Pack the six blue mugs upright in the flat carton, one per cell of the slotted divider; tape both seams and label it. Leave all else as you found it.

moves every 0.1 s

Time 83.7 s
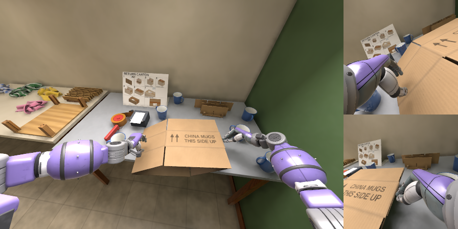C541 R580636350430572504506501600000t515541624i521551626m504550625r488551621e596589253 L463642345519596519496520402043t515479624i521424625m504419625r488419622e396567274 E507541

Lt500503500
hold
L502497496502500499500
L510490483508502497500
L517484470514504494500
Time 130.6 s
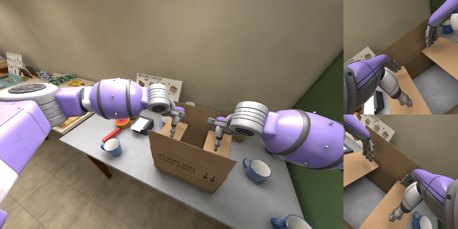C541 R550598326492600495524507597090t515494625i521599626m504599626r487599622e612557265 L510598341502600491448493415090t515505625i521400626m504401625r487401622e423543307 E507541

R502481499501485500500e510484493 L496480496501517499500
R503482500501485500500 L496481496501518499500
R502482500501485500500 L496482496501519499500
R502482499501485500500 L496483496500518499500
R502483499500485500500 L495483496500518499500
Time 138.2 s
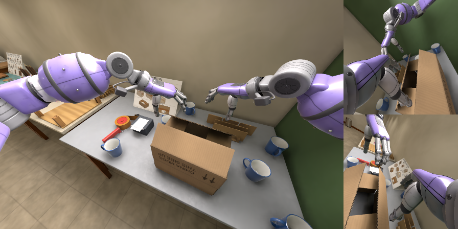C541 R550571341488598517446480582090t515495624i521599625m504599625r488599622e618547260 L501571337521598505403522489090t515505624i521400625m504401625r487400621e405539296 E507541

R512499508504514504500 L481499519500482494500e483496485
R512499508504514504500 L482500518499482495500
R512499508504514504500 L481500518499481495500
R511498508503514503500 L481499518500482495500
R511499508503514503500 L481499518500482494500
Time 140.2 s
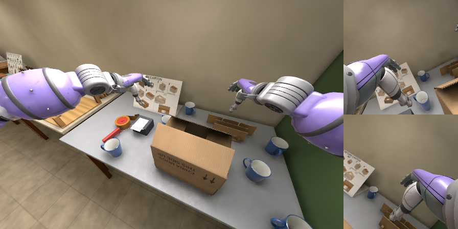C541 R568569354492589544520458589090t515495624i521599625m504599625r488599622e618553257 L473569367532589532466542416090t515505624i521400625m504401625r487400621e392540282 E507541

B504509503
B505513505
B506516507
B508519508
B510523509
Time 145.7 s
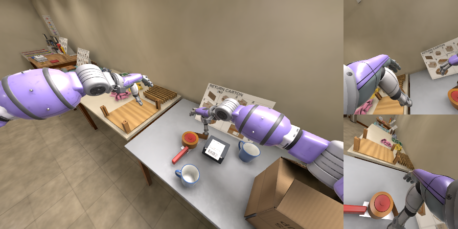C541 R539618362495600506458493591096t515474615i521620615m504620617r487621613e597564278 L473569366532589531466542416090t515505624i521400625m504401625r487400621e392540282 E507541

R473542507495487495500
R483528504497492496500
R492512502
hold
R501500499500500500500
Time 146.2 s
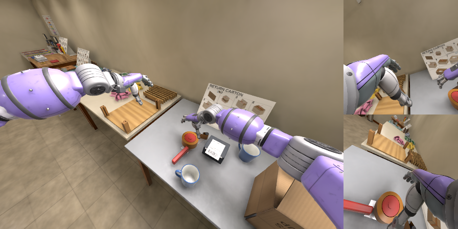C541 R531630364500600500447500585096t515474615i521620615m504620617r487621613e586567284 L473569366532589532466542416090t515505624i521400625m504401625r487400621e392540282 E507541

hold
R500501500
R500515500500501500500
R500533500500502500500
R499540499500503500500
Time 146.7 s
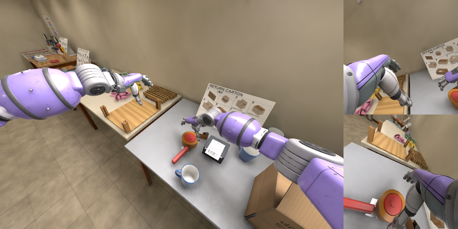C541 R531637364500600500448500585096t515474615i521620615m504620617r487621613e584570284 L473569366532589531466542416090t515505624i521400625m504401625r487400621e392540282 E507541

R500538500
R500533500
R500527500
R500523500
R500522500
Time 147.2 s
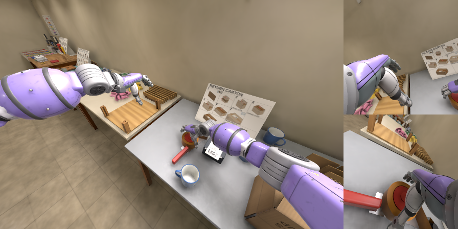C541 R531653364500600500449500586096t515474615i521620615m504620617r487621613e576577283 L473569366532589532466542416090t515505624i521400625m504401625r487400621e392540282 E507541

R500515500
R500505500
R500501500
R500501500500501500500
R500500500
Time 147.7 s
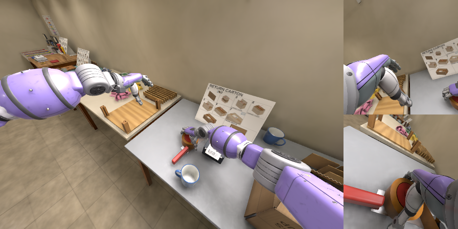C541 R531657364500600500450500587096t515474615i521620615m504620617r487621613e573579283 L473569366532589532466542416090t515505624i521400625m504401625r487400621e392540282 E507541

hold
Rt500501501i500498501m500498501r500497502
Rt500506504i500493505m500493505r500492505
Rt500512507i500488507m500488507r500487508
Ri500488507m500488506r500488506
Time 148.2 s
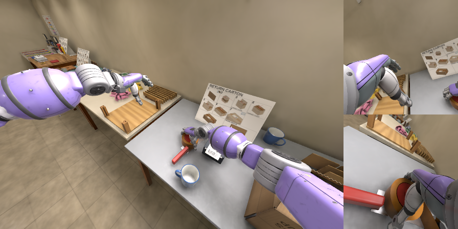C541 R531657364500600500450500587096t515479618i521613620m504613622r488613618e574579282 L473569366532589532466542416090t515505624i521400625m504401625r487400621e392540282 E507541

Rt500502502i500488506m500488504r500488504
Rt501494496i500501499m500494501r500488501
Rt501507501i499493502m500500499r500499500
Rt501524506i499486504m500501500
Rt500538508i499480504m500492501
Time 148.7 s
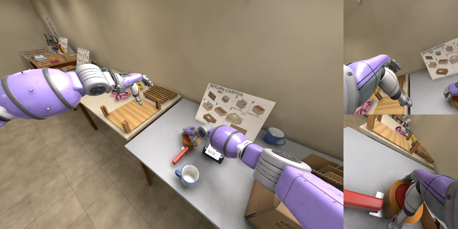C541 R531656364500600500450500587096t516481619i521610622m504606624r488603621e574579283 L473569367532589531466542416090t515505624i521400625m504401625r487400621e392540282 E507541

Ri500479504r500500501
Rt499529504i499478504r500498501
Rm500488501r500495501
Rt499523503m500486502r500494501
hold
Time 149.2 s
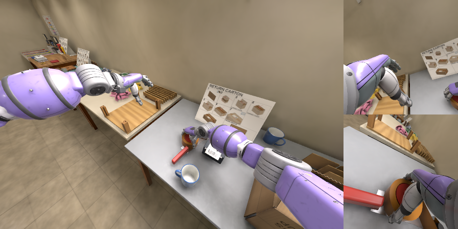C541 R531656364500600499450501587096t516491623i522605623m504607624r487604622e574578283 L473569366532589531466542416090t515505624i521400625m504401625r487400621e392540282 E507541

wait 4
Rt497524502i499482504m501485501r501494501
hold
hold
R499492500t496522502i499479505m501483502r502492502e507494501
R499480501e515490501
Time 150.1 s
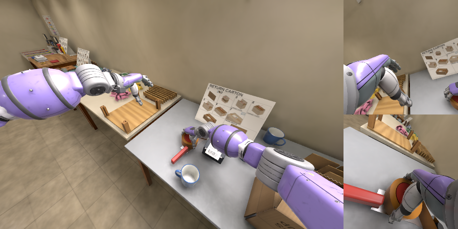C541 R531654363501600499450501587096t516490623i522608622m504609624r487606621e575577283 L473569366532589531466542416090t515505624i521400625m504401625r487400621e392540282 E507541

R500463503e521485501
R500453500
R500445500t495521502m501482502r501491502
R499444500
R500445500
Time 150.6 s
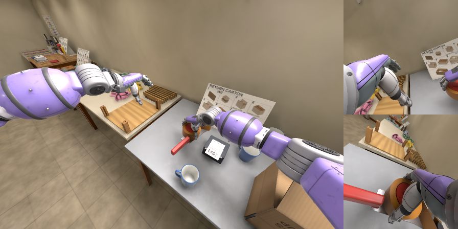C541 R531632363500600500450500587096t516491623i522608622m504609624r487606621e586568283 L473569366532589532466542416090t515505624i521400625m504401625r487400621e392540282 E507541

R500443501t494520502
R500444500e511473506
R499442501e509472507
R500442501e507473506
R499444500e504474506
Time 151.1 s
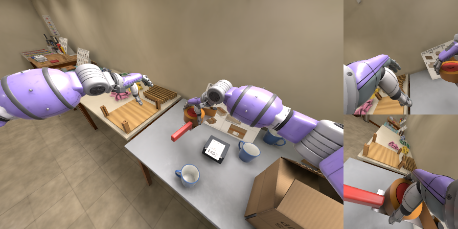C541 R531603364500600500450500587096t515490623i522608622m504609624r487606621e592555286 L473569366532589531466542416090t515505624i521400625m504401625r487400621e392540282 E507541

R500443500e503473506
R501447500500500500500t494520502i498479505m501482502r502490502e503475504
R506456500505500503500e510484497
R512468501510501505500
R519480501513501507500
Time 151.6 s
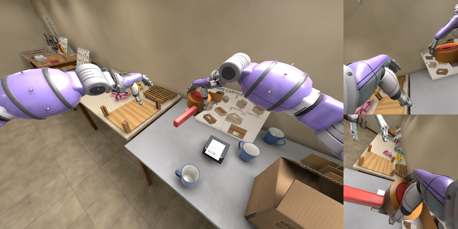C541 R534577364495599510451489587096t514490623i522608622m505608624r488606621e597546285 L473569366532589532466542416090t515505624i521400625m504401625r487400621e392540282 E507541

R521485501515501509500
R522487501516502509500t495519502
R521488500516502509500
R521488500516501509500
R520489501515501509500
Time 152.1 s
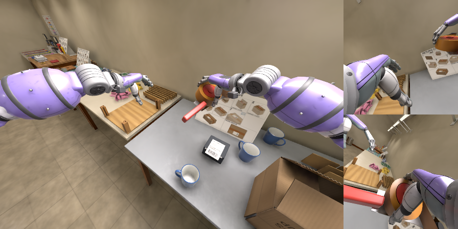C541 R545570366480590539458456579096t514489623i522608622m505608624r488606621e610551271 L473569366532589532466542416090t515505624i521400625m504401625r487400621e392540282 E507541

R513493501510501506500
R504497500
hold
Rt496518502m500482502
hold
hold
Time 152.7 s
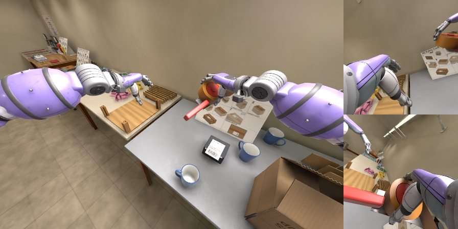C541 R547569366477586545460450577096t514489623i522608622m504608625r488605621e612553267 L473569366532589531466542416090t515505624i521400625m504401625r487400621e392540282 E507541

B500500497
B498500490
B494499479
B491499467
B488499455
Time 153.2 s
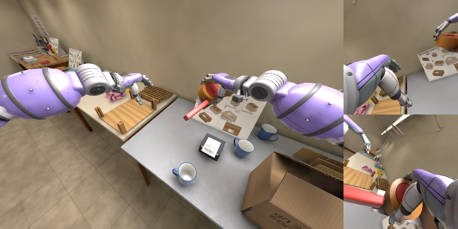C541 R547569366477587544460450577096t514489623i522608622m504608625r488605621e612553267 L473569366532589531466542416090t515505624i521400625m504401625r487400621e392540282 E508541

Rt497518502i497480505m501481502r502489502 B486498445
R500499499 B485498438
B483498430
B481498426
B480498422
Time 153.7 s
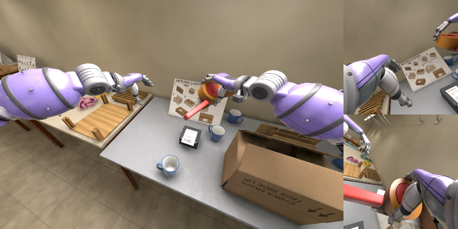C541 R547569366477587544460450577096t516489623i521608622m504608625r488605622e612553267 L473569366532590531466542416090t515505624i521400625m504401625r487400621e392540282 E507541

B479498420
B480498420
B480498422
Rt494519501i498478504 B481499425
B483499432
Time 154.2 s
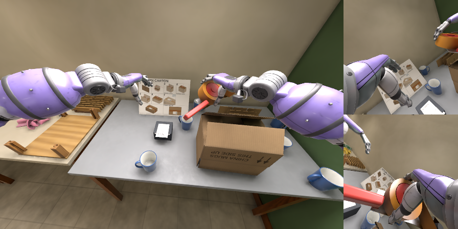C541 R547569366477586544460450577096t516489623i521608622m504608625r487605622e612553267 L473569366532590531466542416090t515505624i521400625m504401625r487400621e392540282 E507541

B485498440
B487498449
B489499457
B492499469
B495499480
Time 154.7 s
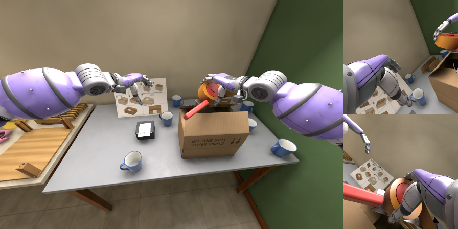C541 R547569366477586545460450577096t516490623i521607622m504608625r487605622e612553267 L473569366532589531466542416090t515505624i521400625m504401625r487400621e392540282 E507541

B498500491
hold
Rt493518501i498481504r503489503
hold
hold
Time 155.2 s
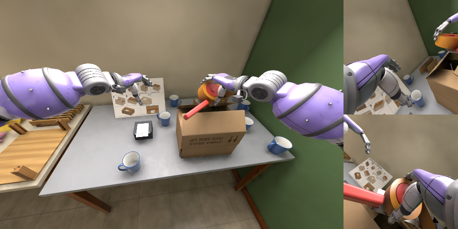C541 R547569366477587544460450577096t516490623i521607622m504608625r488605622e612553267 L473569366532589531466542416090t515505624i521400625m504401625r487400621e392540282 E507541

hold
Re503490500
Re506478500
Re506472500
Re505473501
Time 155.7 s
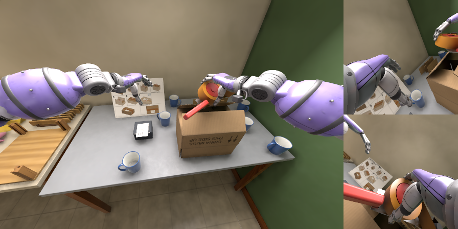C541 R547569366477587545460450577096t516490623i521607622m504608625r488605622e614546267 L473569366532589532466542416090t515505624i521400625m504401625r487400621e392540282 E507541

Re504473501
Re502474502
Re500474501
Rt493519501i499482504r503490502e499475502
Re498476502
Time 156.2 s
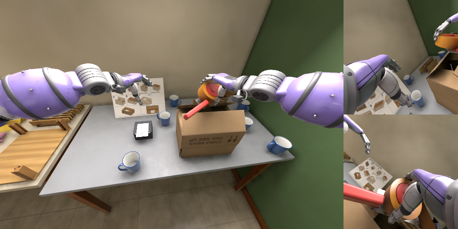C541 R547569367477586545460450577096t516490623i521607622m505608625r488606622e615533268 L473569367532589532466542416090t515505624i521400625m504401625r487400621e392540282 E507541

Re497478503
Re497478502
Re497485502
hold
hold
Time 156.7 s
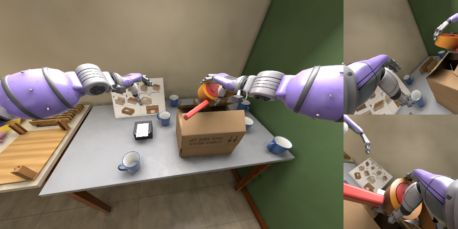C541 R547569366477586545460450577096t516490623i522607622m505608625r488606622e614525269 L473569366532589532466542416090t515505624i521400625m504401625r487400621e392540282 E507541

hold
hold
R509496500501504506500 L508500500498498500500t500496500i500504500m500503500r500504500
R519494500503508512500 L515501500497496500500t500495501i500504501m500502500r500505500
R527494500504511515500 L519501499496496500500t500483502i500510502m500505501
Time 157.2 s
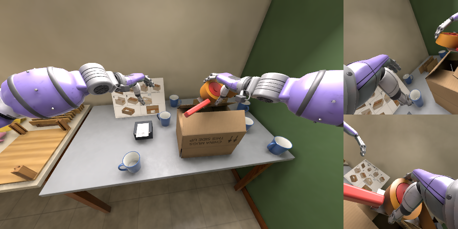C541 R550568367474585546466447578096t516490623i522607622m505608625r488606622e617530266 L476570367531590530467540414086t515503624i521403625m504402625r487403621e395541284 E507541

R526493500504511515500 L519501499496496501500t500498500i500502500m500501500
R524493501504510515500 L518501500496496501500t500489500i500506500m500504500
R522494501504510515500 L517501500496496500500t500507499i500497499m500501500
R523494501503510515500 L517501500496496500500
R524494500503510515500 L519501500496496500500
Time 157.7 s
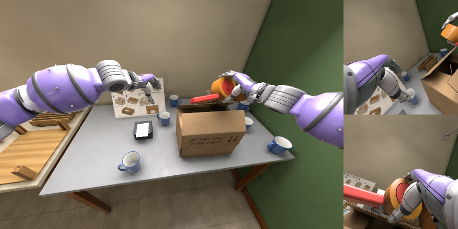C541 R563564367461571559501436577096t515490623i522607622m505608625r488606622e621545256 L486570366528593525474533409077t515498625i521407626m504406625r487405621e402542292 E507541

R524493500504510515500 L519501500497495501500
R523494501504511515500 L518501499497495501500
R523493501504511515500 L518501499496496500500
R522493501504510515500e498519490 L518502500496496500500
R523494500504510515500e497518491 L518502500496496500500
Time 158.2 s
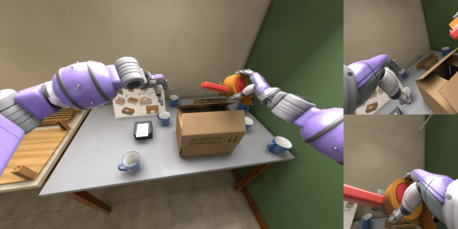C541 R576561368456555571533436569096t515490623i522607622m505608625r488606622e621557250 L496571366526594521482526405080t515501625i521406625m504406626r487405621e411543300 E507541

R523494501504510515500e496519493 L518501500496496501500
R522494501504511515500e495519494 L517501500496496501500e518495512
R522494501504511515500e494517496 L517502499496496500500
R522492500504510515500 L518501499496496500500
R522495501503510515500 L518502500496496500500
